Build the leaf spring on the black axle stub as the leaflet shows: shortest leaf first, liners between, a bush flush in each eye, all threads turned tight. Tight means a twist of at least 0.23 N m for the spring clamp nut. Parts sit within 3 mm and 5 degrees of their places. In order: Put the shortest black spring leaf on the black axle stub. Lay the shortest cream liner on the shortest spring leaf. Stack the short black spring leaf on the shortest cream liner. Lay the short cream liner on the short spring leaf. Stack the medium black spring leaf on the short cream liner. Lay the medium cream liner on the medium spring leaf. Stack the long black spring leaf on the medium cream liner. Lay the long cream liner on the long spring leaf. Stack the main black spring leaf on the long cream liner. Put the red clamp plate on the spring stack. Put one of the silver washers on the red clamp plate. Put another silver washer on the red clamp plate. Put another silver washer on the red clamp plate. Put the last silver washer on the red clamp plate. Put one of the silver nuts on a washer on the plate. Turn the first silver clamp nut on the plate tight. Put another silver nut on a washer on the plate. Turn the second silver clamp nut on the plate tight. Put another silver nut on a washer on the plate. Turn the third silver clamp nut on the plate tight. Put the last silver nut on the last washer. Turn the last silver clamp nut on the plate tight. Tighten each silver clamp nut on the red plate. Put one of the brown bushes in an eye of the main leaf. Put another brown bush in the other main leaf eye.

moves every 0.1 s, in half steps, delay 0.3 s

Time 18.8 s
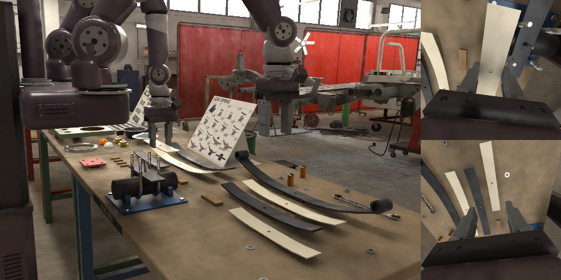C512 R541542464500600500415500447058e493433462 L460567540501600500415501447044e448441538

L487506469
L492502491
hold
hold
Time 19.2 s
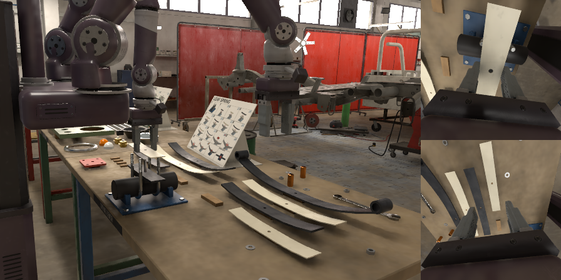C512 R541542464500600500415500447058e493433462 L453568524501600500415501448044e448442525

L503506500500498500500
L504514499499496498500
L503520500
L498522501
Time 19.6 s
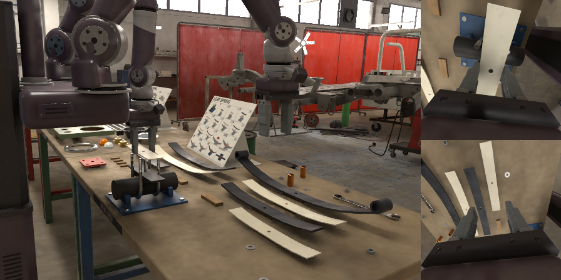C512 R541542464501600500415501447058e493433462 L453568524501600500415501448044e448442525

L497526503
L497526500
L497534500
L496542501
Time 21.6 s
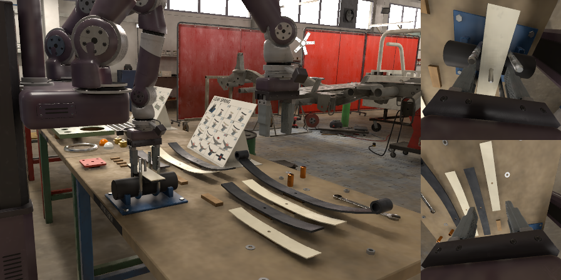C512 R541542464500600500415501447058e493433462 L454582524502600500415501447058e455455523

L515476588
L517502609500500503500
L514508615
L501514612
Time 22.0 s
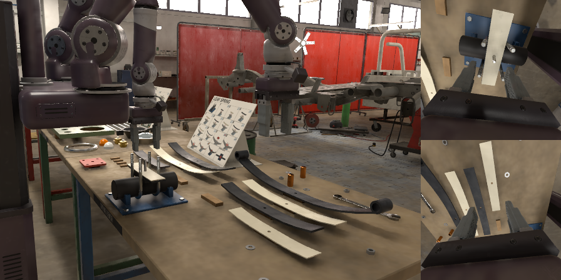C512 R541542464501600500415501447058e493433462 L455565531502600500415501447058e447439535

L489516610500500500503
Re500498500 L476520607e466524590
L469524608
L464528605503500500500
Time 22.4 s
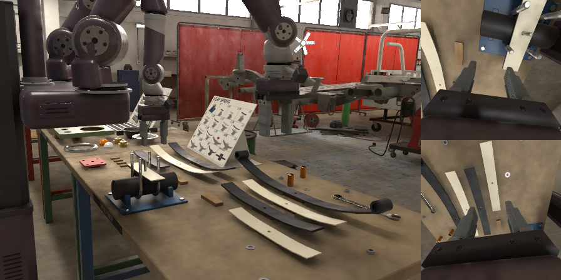C512 R542542464500600500415501447058e493433462 L456569554501600499415500447058e450443556

L461530602
L464532605
L466530605
L476526595
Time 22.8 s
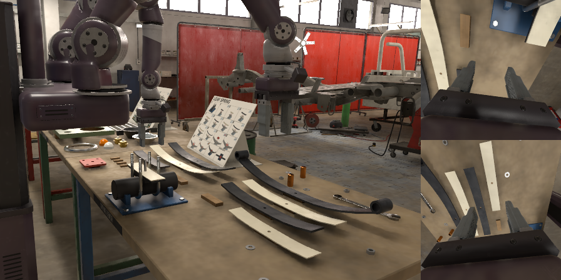C512 R541542464501600500415501447058e493433462 L451574573501600499415500447061e444447570

L485522584
L492518573
L495512546
hold
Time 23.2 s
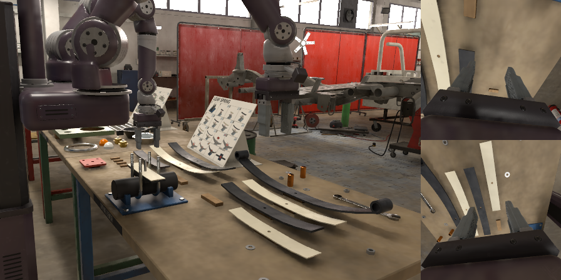C512 R541542464501600500415501447058e493433462 L443581595501600499415500447061e437456591

L499498514
L495504531
L491514548
L491518557
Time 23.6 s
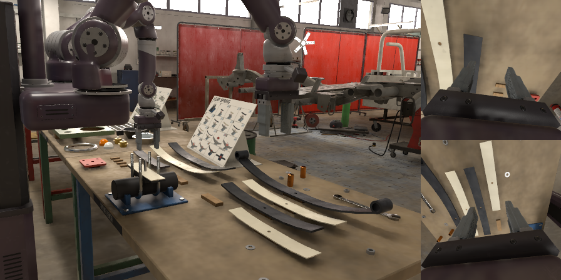C512 R541542464501600500415501447058e493433462 L442584603500600500415500447061e436457596

R498498501e504500502 L492520570497500500503e476530534
L492524589
L490530590
L490530574
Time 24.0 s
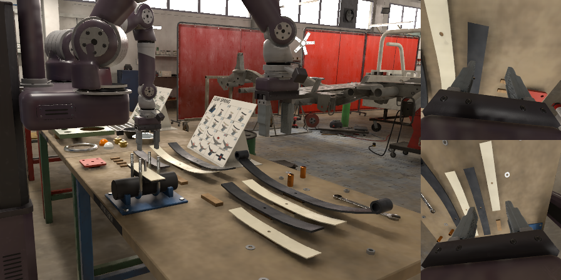C512 R541542464500600500415501447058e494433462 L441586611500600501415501447061e434460601

L490530543
L494516518
hold
hold
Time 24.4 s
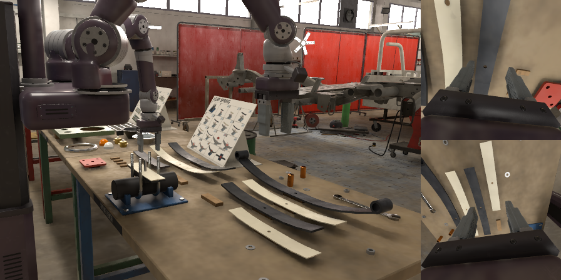C512 R541542464501600500415501447058e493433462 L439592627500600499415500447064e428469608

hold
hold
L503520503500502500493
L507540508
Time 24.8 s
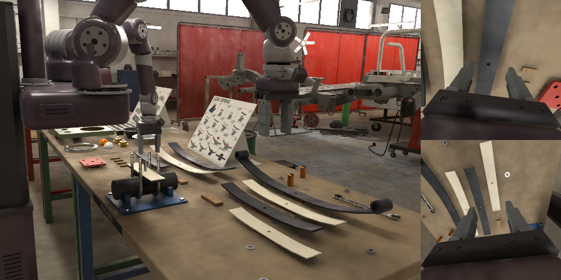C512 R541542464501600500415501447058e493433462 L439594630500600500415500447064e427472610

L505544506
L500532503502500499500
L497518500
hold
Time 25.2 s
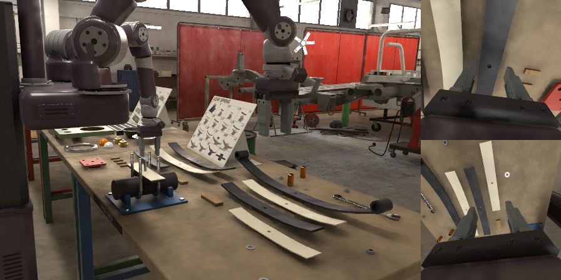C512 R541542464501600500415501447058e493433462 L440600631500600499415500448057e428478610

hold
hold
hold
hold
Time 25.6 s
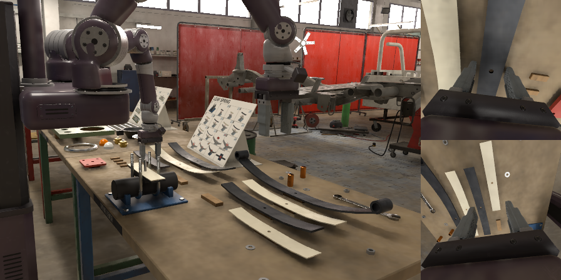C512 R541542464501600500415501447058e493433462 L440603631500600500415500447057e428480611

L500498497
hold
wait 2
L499498498500500500460
L499498498500500500460
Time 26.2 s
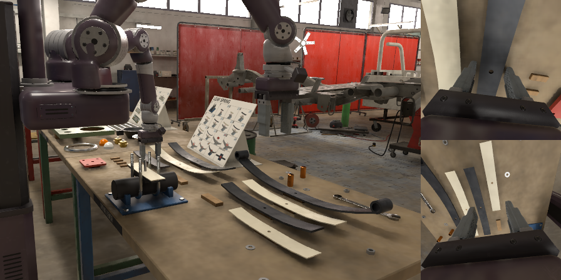C512 R541542464501600500415501447058e493433462 L440603631500600500415500447057e428480611

L499498498500500500460
L500498500500500500490
L500498500500500500490
L500498500500500500490
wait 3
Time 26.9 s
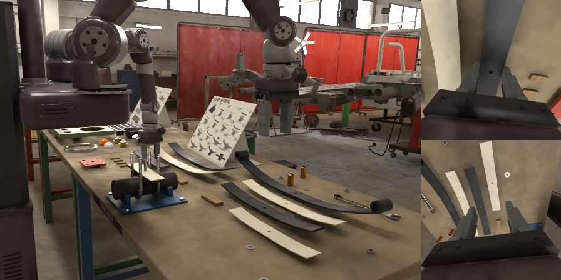C512 R541542464501600500415501447058e493433462 L440603631500600500415500447045e428480611

hold
L499472496
L499448490
L503428466
L505422435
R498498494500500500500 L510434413500500500500
R499500496 L512448400
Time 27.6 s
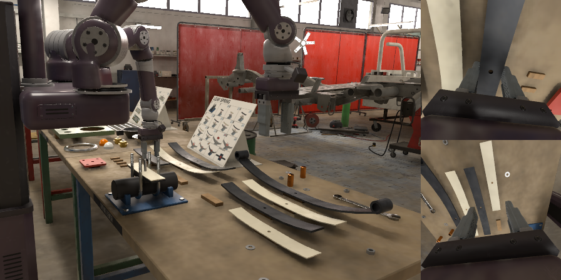C512 R541542465501600500415500447058e493433462 L440597630500600500415500447045e429472609

L511460396
L512460397
L512460397
L512460397498502501500
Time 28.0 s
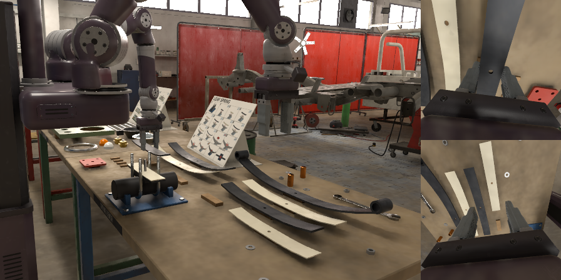C512 R541542464500600500415500447058e493433462 L442585612501600501415501447045e435459600

L519460399
L528460400
L534460402
L537460408
